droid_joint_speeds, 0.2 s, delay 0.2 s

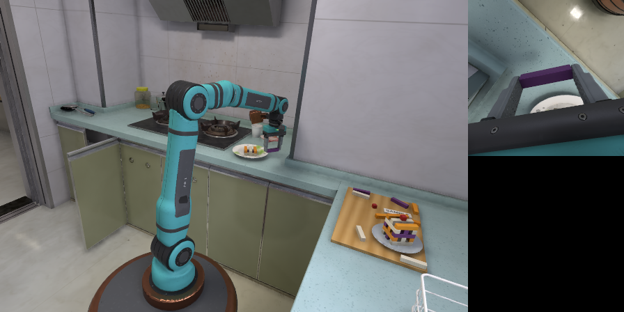R joints 19 3 101 0 76 -70, 645 -206 498, -1 0 -100, -77 64 0, 71. Base. Camera -697 -561 1030, 85 36 -39, 41 -91 6

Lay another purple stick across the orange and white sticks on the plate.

[-0.37, 0.25, -0.27, -0.01, 0.02, 0.92, 0.37, 0.000, 0.000, 0.00]
